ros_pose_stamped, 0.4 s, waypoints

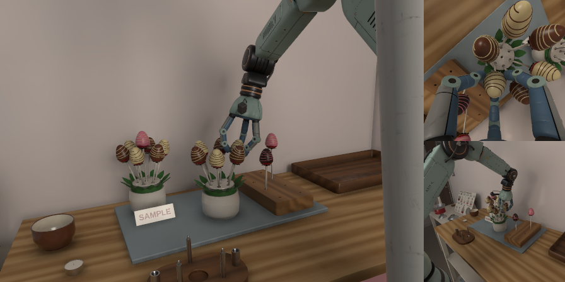R 550 71 192, 0 29 -96, 92 38 11, 37, tips 0 -26 146, 24 14 146, -22 13 146. Base. Camera -235 445 415, 91 -35 -22, -37 -93 -5
pose: {position: {x: 0.5500, y: 0.0706, z: 0.1923}, orientation: {x: -0.542, y: -0.828, z: -0.121, w: 0.081}}
gripper: {position: 0.0367}
thumb: {thumb_x: 0.0000, thumb_y: -0.0259, thumb_z: 0.1463}
index: {index_x: 0.0236, index_y: 0.0137, index_z: 0.1462}
middle: {middle_x: -0.0224, middle_y: 0.0129, middle_z: 0.1463}
base: {forward: 0.0000, left: 0.0000, turn_left: 0.000}

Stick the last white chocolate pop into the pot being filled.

pose: {position: {x: 0.5498, y: 0.0709, z: 0.1929}, orientation: {x: -0.541, y: -0.828, z: -0.121, w: 0.081}}
gripper: {position: 0.0393}
thumb: {thumb_x: 0.0000, thumb_y: -0.0280, thumb_z: 0.1464}
index: {index_x: 0.0257, index_y: 0.0148, index_z: 0.1463}
middle: {middle_x: -0.0245, middle_y: 0.0139, middle_z: 0.1464}
base: {forward: -0.0001, left: 0.0000, turn_left: 0.000}
